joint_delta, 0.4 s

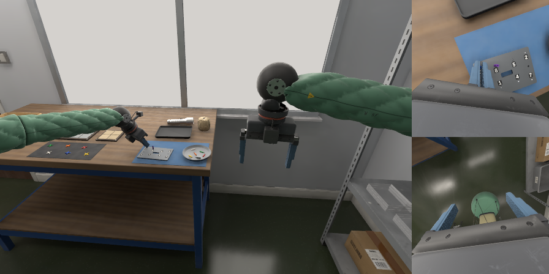R joints 95 36 -81 118 -81 99 -98, 640 -49 230, 0 0 -100, 0 -100 0, 110. L joints 93 55 -105 77 99 -48 -9, 978 482 29, 44 -23 -87, -46 -89 0, 4. Torso joints 616. Camera 153 20 551, 87 17 -47, 19 -98 0

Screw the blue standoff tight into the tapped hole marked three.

R500501499501499499500500 L364465729377596302027496 T501
